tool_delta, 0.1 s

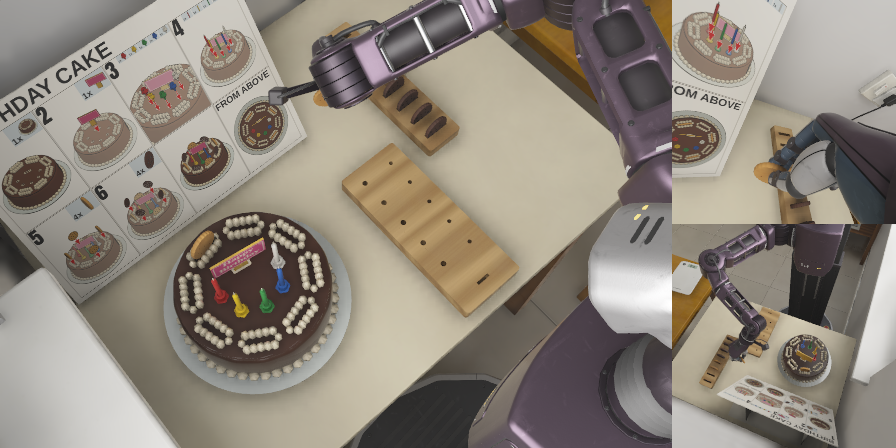R -18 847 570, -1 100 2, -9 -2 100, 3, tips 12 30 104, 20 43 106, 6 46 105, -9 34 49, -18 34 44. Base. Camera 991, -1 92 40, 100 1 0

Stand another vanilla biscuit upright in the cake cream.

R515460491501499522497t503509497i499498499m499496499r500501499l501499500 B500500500
